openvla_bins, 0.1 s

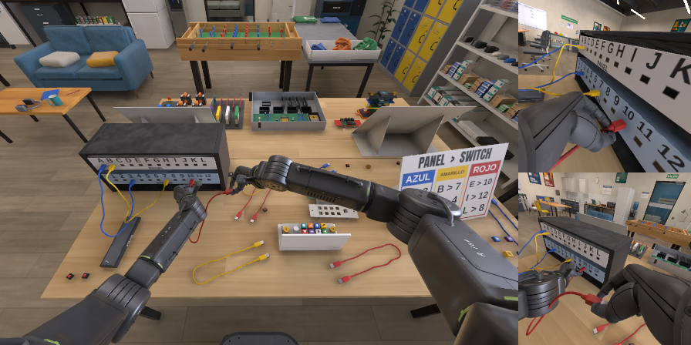R -79 51 636, -50 68 54, -27 -71 65, 3, tips 16 27 104, 17 48 106, 5 38 53, -8 36 47, -18 35 42. L -278 57 826, 14 -22 97, 99 13 -11, 4, tips 12 -27 104, 13 -52 105, 6 -36 57, -8 -34 52, -18 -33 47. Base. Head 0 48. Camera 741, 0 -67 -75

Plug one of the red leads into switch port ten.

117 123 132 128 121 119 0 128 128 128 128 128 128 128 128 128 128 128 128 128 128 128 127 130 122 128 128 128 39 128 128 128 128 128 128 128 128 128 128 128 128 128 128 128 128 128 128 128 128
